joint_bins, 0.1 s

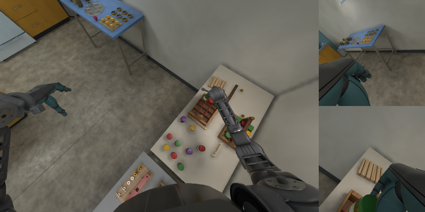R joints 3 31 -7 86 -1 -67 62, 515 -475 999, 0 0 -100, 64 -77 0, 25, tips 14 16 124, 14 69 125, 7 44 63, -11 42 56. L joints 8 61 8 130 56 -89 31, 461 363 1350, 0 0 -100, -100 0 0, 96, tips 15 12 123, 21 -106 124, 4 -106 125, -13 -107 122. Torso joints 645. Base. Camera 213 -10 1782, 33 -6 -94, -18 -98 0

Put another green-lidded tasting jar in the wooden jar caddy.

136 128 127 113 129 136 124 27 128 128 128 128 128 128 128 128 128 128 128 128 128 128 128 128 128 128 128 255 128 128 128 128 128 128 128 128 128 128 128 128 128 128 128 128
